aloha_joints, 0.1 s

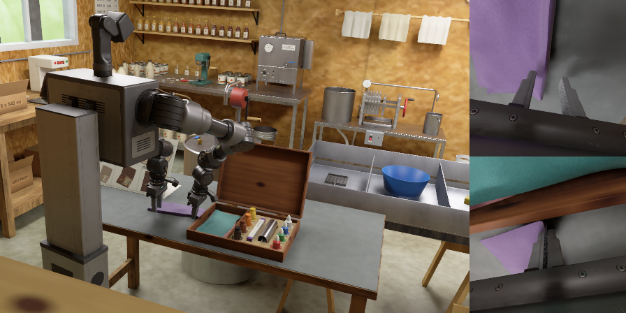R joints 70 19 -121 86 -40 -13 55, 452 -122 16, 1 19 -98, -99 -16 -4, 2. L joints 68 1 -118 87 -63 -23 96, 395 44 32, 3 4 -100, -99 -16 -4, 36. Torso joints 902. Base. Camera -1057 -1111 924, 84 44 -32, 49 -87 6
[1.182, 0.015, -2.052, 1.523, -1.106, -0.402, 1.681, 0.33, 1.215, 0.324, -2.117, 1.508, -0.706, -0.224, 0.965, 0.02, 0.902, 0.000, 0.000, 0.000]

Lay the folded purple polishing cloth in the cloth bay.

[1.164, 0.011, -2.060, 1.490, -1.086, -0.404, 1.654, 0.33, 1.212, 0.322, -2.118, 1.500, -0.706, -0.222, 0.964, 0.02, 0.902, 0.000, 0.000, 0.000]
